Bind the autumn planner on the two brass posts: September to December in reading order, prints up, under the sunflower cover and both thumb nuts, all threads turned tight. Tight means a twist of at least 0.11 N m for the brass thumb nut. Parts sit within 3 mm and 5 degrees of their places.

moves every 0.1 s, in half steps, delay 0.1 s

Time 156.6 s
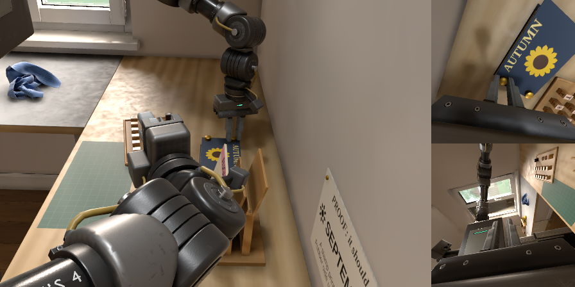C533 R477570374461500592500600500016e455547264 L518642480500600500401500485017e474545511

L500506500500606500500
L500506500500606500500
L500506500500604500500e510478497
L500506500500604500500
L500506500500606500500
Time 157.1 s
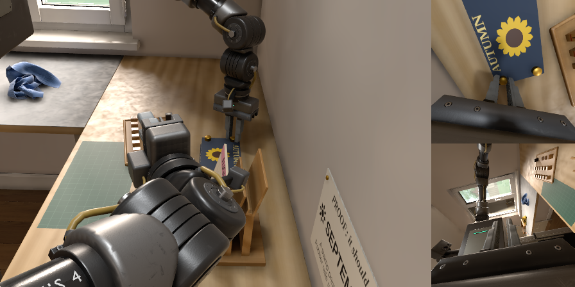C533 R477570374461500592500600500016e455547264 L518642480500600500425500566017e477540510

L500506500500606500500
L500506500500604500500
L500506500500580500500
L500500500500482500500
L500500500
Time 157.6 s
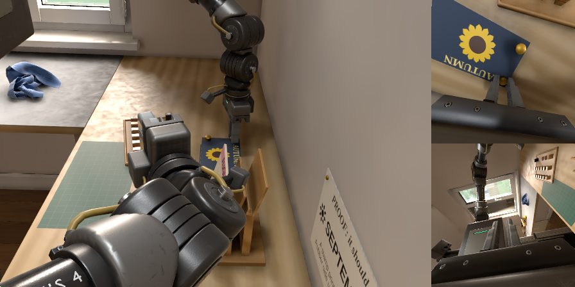C533 R477570374461500592500600500016e455547264 L518642479500600501475500597017e478538509

hold
hold
hold
L500504500500504500500
L500510500500508500500
L500510502500520500500
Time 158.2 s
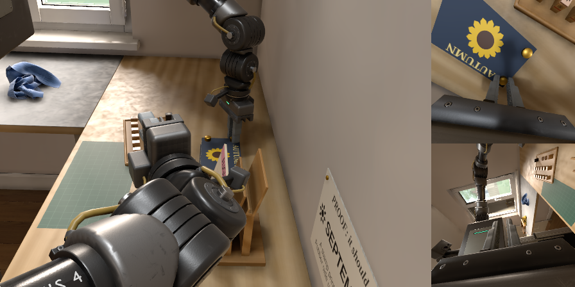C533 R477570374461500592500600500016e455547264 L518642479500600500461500592017e477539509

L500512502500532500500
L500512502500540500500
L500512502500544500500
L500512502500544500500
L500512502500542500500
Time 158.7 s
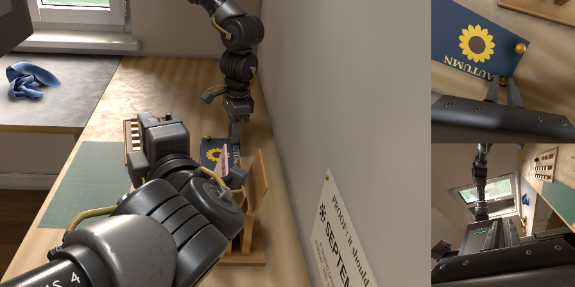C533 R476570374461500592500600500016e455547264 L518642479500600500487500599017e478537509

L500510502500542500500
L500510502500544500500
L498510502502544500500
L498508502502542500500e509490491
L498504502500528502500
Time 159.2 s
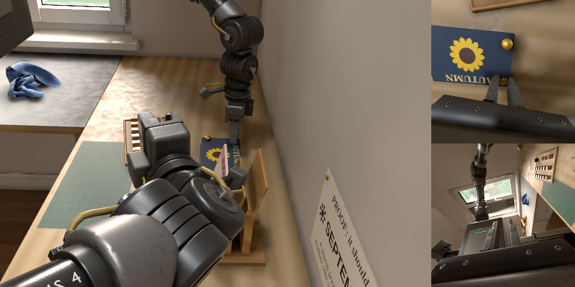C533 R477570374461500592500600500016e455547264 L518643479501600500521500598018e479535508

L498500502500514502500
L498498502
hold
hold
hold
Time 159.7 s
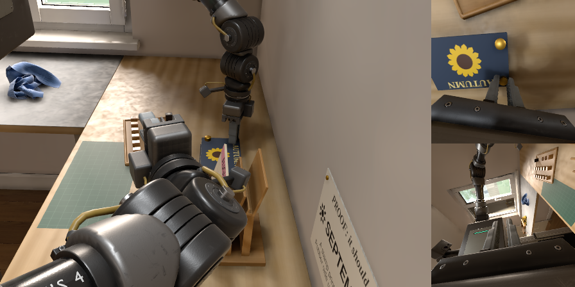C533 R477570374461500592500600500016e455547264 L518643480500600500529500596017e480534508

hold
L500498500500500500513
hold
hold
hold
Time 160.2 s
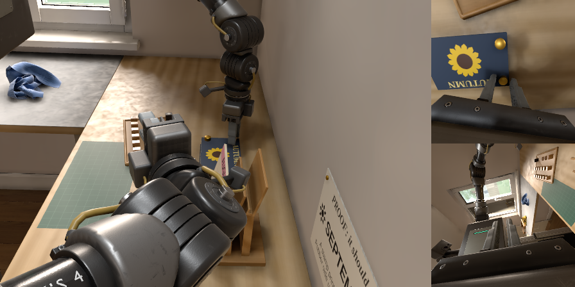C533 R477570374461500592500600500016e455547264 L518643480500600500529500596030e480534508

L496494499
L492480499
L472474500
L437480501
L417492500
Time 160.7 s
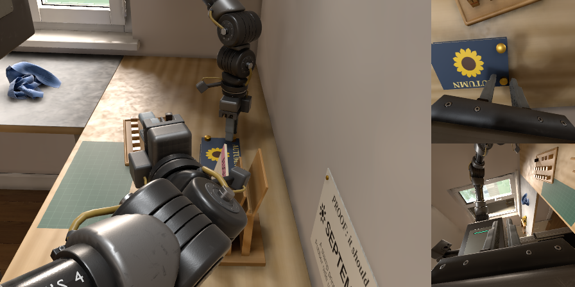C533 R477570374461500592500600500016e455547264 L512639480500600500529500596030e477532513

L421502500
L445512500
L470522500
L488522500
hold
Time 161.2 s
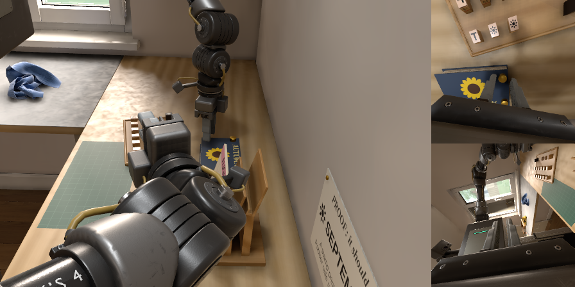C533 R477570374461500592500600500016e455547264 L500642480500600500529500596030e473534519

hold
L500500500
L500500500500500500470
hold
hold
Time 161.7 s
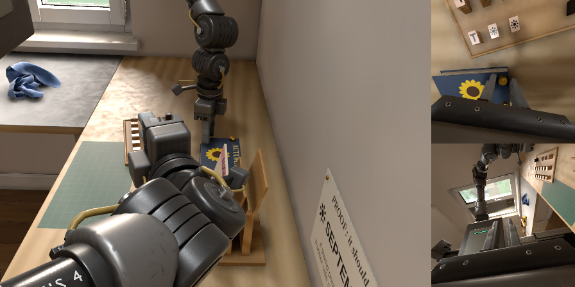C533 R477570374461500592500600500016e455547264 L500642480500600500529500596023e473534518

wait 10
L500502500
hold
hold
L500506500500504500500
L500510500500510500500
L500510500500522500500
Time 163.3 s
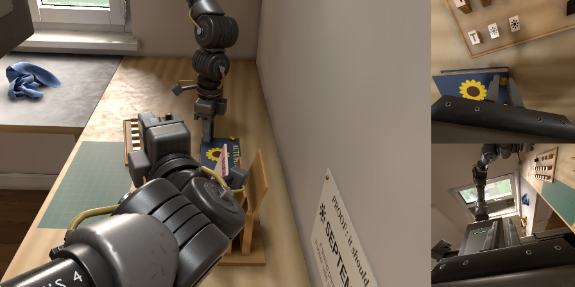C533 R477570374461500592500600500016e455547264 L500643480500600500530500595017e473534518

L500512500500532500500
L500512500500538500500
L498510500500540500500
L498510500500542500500e507492493
L498508502498542502500
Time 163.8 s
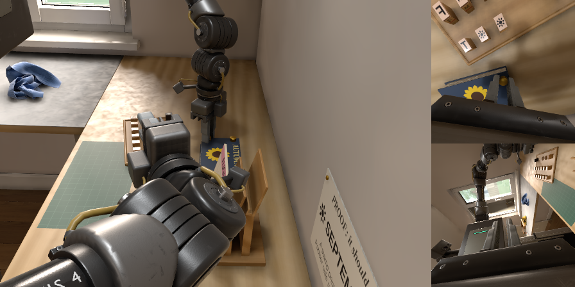C533 R477570374461500592500600500016e455547264 L500643480501600500555499584017e474533517

L498508502500542502500
L500508502500540500500e500508498
L500508502500540500500e496510503
L500508502500540500500e496510503
L500504502500528500500
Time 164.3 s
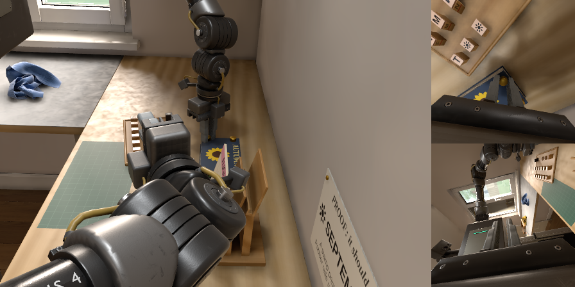C533 R476570374461500592500600500016e455547264 L500643480500600500579500561017e474533517

L500500502
hold
hold
hold
L500500500500510500500
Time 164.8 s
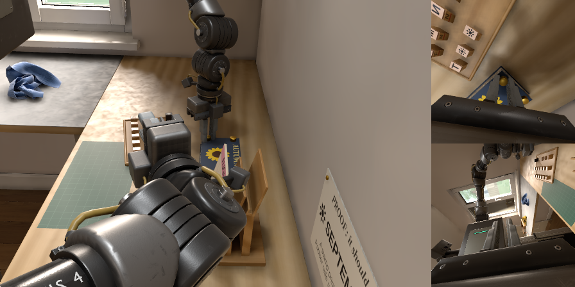C533 R477570374461500592500600500016e455547264 L500643480500600500584500554017e474533517

L500502500500522500500
L500502500500530500500
L500502500500532500500
L500502500500530500500
L500502500500530500500
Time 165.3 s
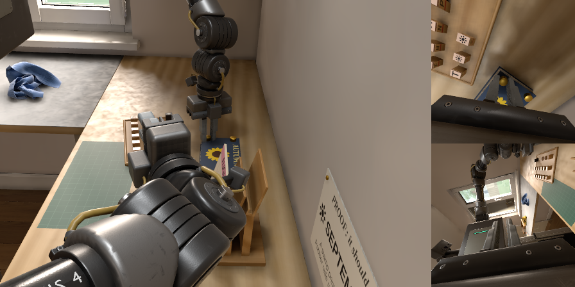C533 R477570374461500592500600500016e455547264 L500643480500600500594500535017e475532517

L500502500500520500500e496506503
hold
hold
hold
hold
L500502500500512500500
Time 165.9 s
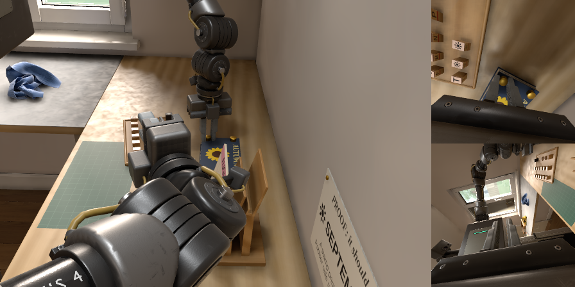C533 R477570374461500592500600500016e455547264 L500643480500600500596500527017e474532517

L500502500500522500500
L500502500500528500500
L500502500500530500500
L500502500500532500500e496510503
L500502500500530500500
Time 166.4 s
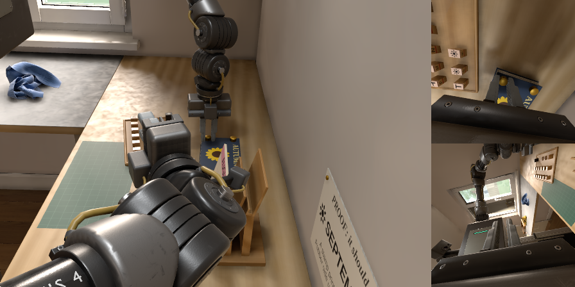C533 R477570374461500592500600500016e455547264 L500643480500600500600500506017e474532517

L500502500500520500500
hold
hold
L500500500500500500510
L500498500500496500509
L500496500500474500500
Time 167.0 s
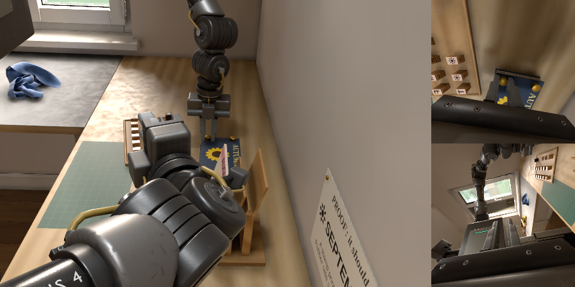C533 R477570374461500592500600500016e455547264 L500643480500600500600500497017e474533517

L500496500500446500500
L500498500500414500500
L498500502500394500500
L500500500500386500500
L500500500500384500500
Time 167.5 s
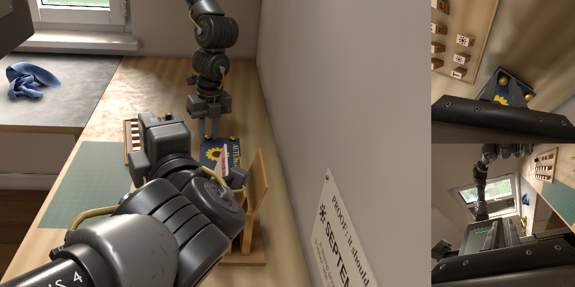C533 R477570374461500592500600500016e455547264 L500643480500600500584500554026e472536519

L500500500500382500500
L498500500500380500500
L500500500500380500500e492514503
L500500500500380500500
L500500500500382500500
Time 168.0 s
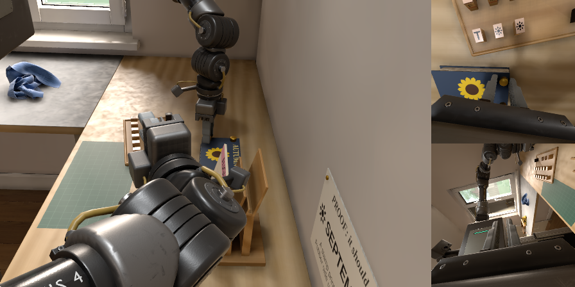C533 R477570374461500592500600500016e455547264 L500643480500600500501500600026e469540521

L498500500500382500500
L500498500500382500500
L500498500500382500500
L500500500500384500500
L500500500500384500500e496512499
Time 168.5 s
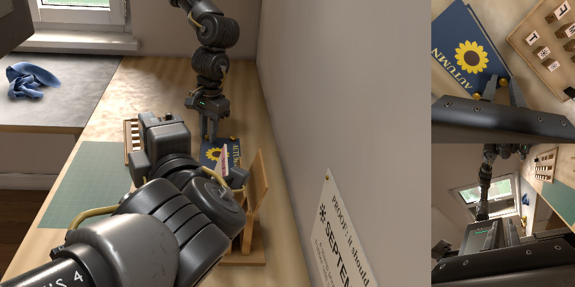C533 R477570374461500592500600500016e455547264 L500642480500600500417500556026e466545522

L500500500500400502500
L500498500500422500474
L500500500500466500500
L498500500500504500500
L500500500500518500500
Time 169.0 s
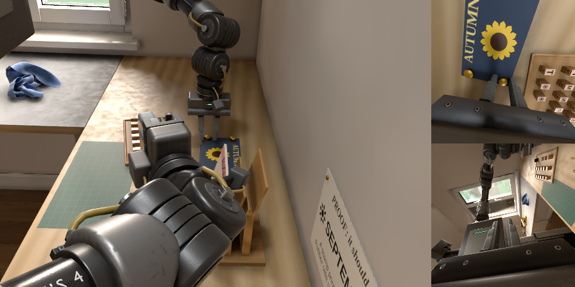C533 R477570374461500592500600500016e455547264 L500642480500600500400500499017e465547522

hold
hold
hold
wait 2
L500502500500516500500
L500504500500530500500
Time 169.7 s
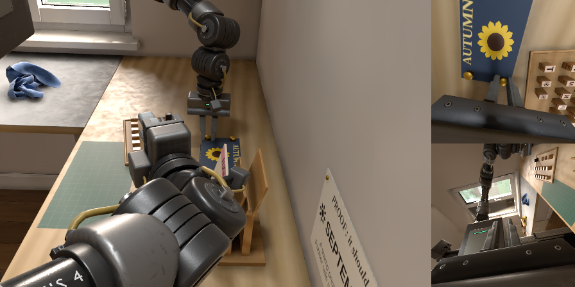C533 R477570374461500592500600500016e455547264 L500642480500600500400500507017e465547522

L500506500500540500500
L500500500500494500500
hold
hold
hold
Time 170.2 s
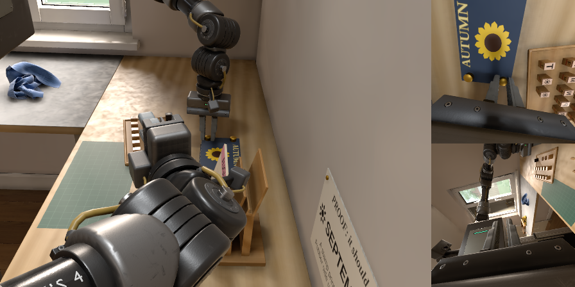C533 R477570374461500592500600500016e455547264 L500643480500600500401500511017e465547522

hold
L500500500500500500533
hold
hold
hold
hold
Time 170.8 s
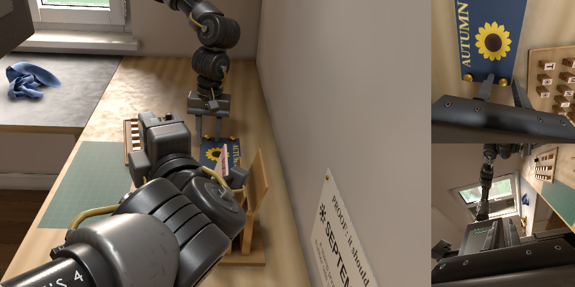C533 R477570374461500592500600500016e455547264 L500643480500600500401500511050e465547522

hold
L500498500
L500486500
L500470500
L498444498e504462514
L491422493e510440515
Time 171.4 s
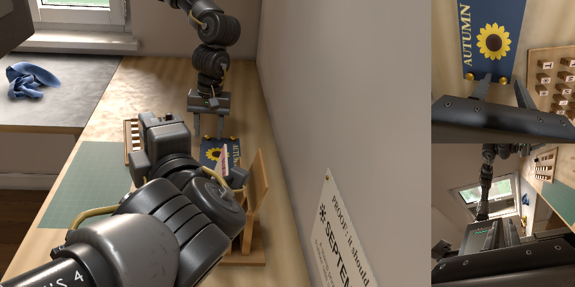C533 R477570374461500592500600500016e455547264 L500639480500600500401500511050e466544523

L480406485e516416514
L468404476e518406509
L462408473e517408504
L460420474e516416496
L466438479e513428494
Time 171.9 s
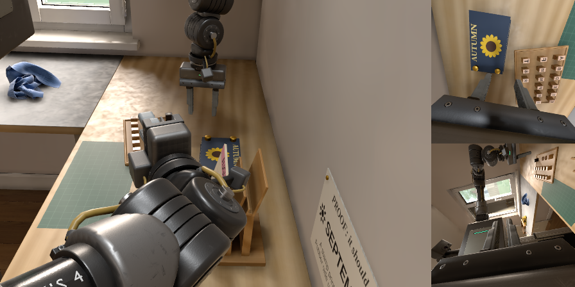C533 R477570374461500592500600500016e455547264 L494617475501600500401501511050e469523525

L478460485
L489480492
hold
hold
hold
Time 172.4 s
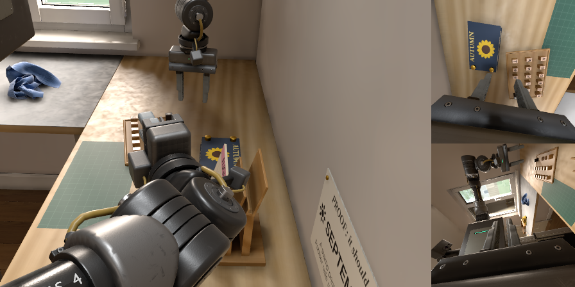C533 R477570374461500592500600500016e455547264 L490610473500600500401500511050e470517524

hold
hold
hold
hold
hold
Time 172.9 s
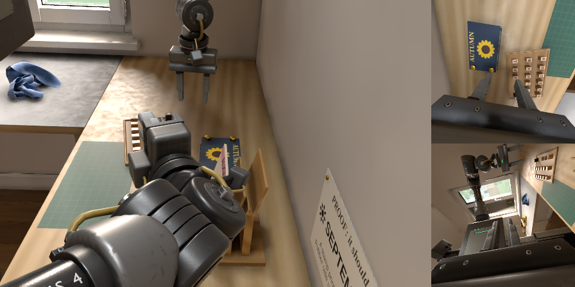C533 R477570374461500592500600500016e455547264 L490610473500600500401500511050e470517524

hold
hold
hold
hold
hold
